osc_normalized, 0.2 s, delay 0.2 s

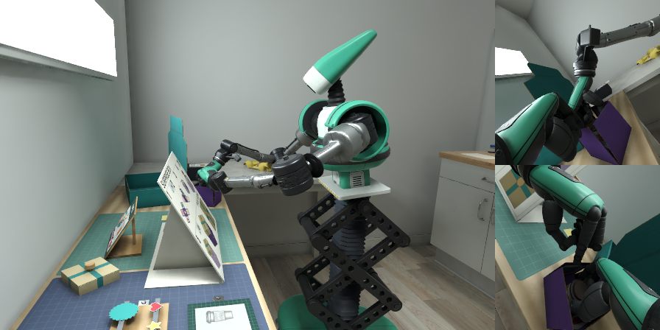R 550 -144 47, 5 -6 -100, 86 52 1, 18, tips 15 24 124, 14 70 125, 6 45 63, -10 43 56, -22 42 51. L 546 -90 96, 27 -65 -71, -26 66 -71, 0, tips 21 -44 81, 18 -48 125, 6 -44 74, -10 -40 66, -22 -38 60. Base. Camera 469 1225 454, -6 -98 -20, -100 6 2

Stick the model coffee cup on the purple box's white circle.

[0.000, 0.000, -0.008, 0.000, 0.000, 0.000, 0.92, 0.000, 0.000, 0.000, 0.000, 0.000, 0.000, 0.000, 0.000, 0.000, 0.000, 0.000, 0.000, 0.000, 0.000, 0.000, 0.000, 0.000, 0.000, 0.000, 0.000, 0.000, 1.00, 0.000, 0.000, 0.000, 0.000, 0.000, 0.000, 0.000, 0.000, 0.000, 0.000, 0.000, 0.000, 0.000, 0.000, 0.000, 0.000, 0.000, 0.000]
